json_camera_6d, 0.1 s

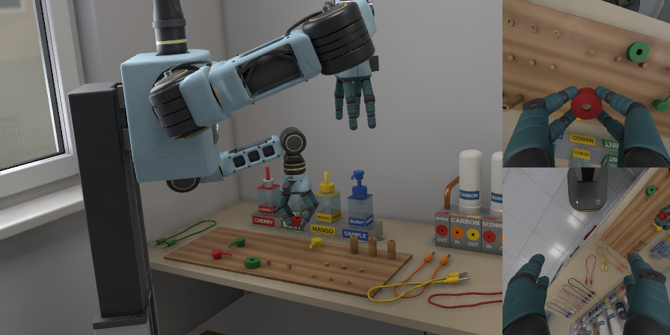R 214 -103 1297, 8 97 24, -8 -23 97, 112, tips 19 -66 131, 19 66 131, -19 66 131, -19 -66 131. L 129 143 1724, 8 97 23, -93 -1 37, 22, tips 19 20 130, 19 -19 130, -19 -20 130, -19 20 131. Base. Camera 1482, -8 -97 -24
{"right": {"position": [0.214, -0.103, 1.297], "rotation": [-0.993, 0.099, -0.059, -0.080, -0.229, 0.970], "gripper": 0.112, "thumb": [0.019, -0.066, 0.131], "index": [0.019, 0.066, 0.131], "middle": [-0.019, 0.066, 0.131], "ring": [-0.019, -0.066, 0.131]}, "left": {"position": [0.129, 0.143, 1.724], "rotation": [-0.360, 0.243, -0.901, -0.929, -0.008, 0.370], "gripper": 0.022, "thumb": [0.019, 0.020, 0.130], "index": [0.019, -0.019, 0.130], "middle": [-0.019, -0.020, 0.130], "ring": [-0.019, 0.020, 0.131]}, "base": [0.000, 0.000, 0.000]}

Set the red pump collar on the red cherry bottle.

{"right": {"position": [0.214, -0.103, 1.297], "rotation": [-0.993, 0.098, -0.059, -0.080, -0.228, 0.970], "gripper": 0.112, "thumb": [0.019, -0.066, 0.131], "index": [0.019, 0.066, 0.131], "middle": [-0.019, 0.066, 0.131], "ring": [-0.019, -0.066, 0.131]}, "left": {"position": [0.116, 0.108, 1.772], "rotation": [-0.133, 0.245, -0.960, -0.987, 0.050, 0.149], "gripper": 0.008, "thumb": [0.018, 0.014, 0.129], "index": [0.019, -0.008, 0.126], "middle": [-0.019, -0.009, 0.126], "ring": [-0.019, 0.008, 0.127]}, "base": [0.000, 0.000, 0.000]}
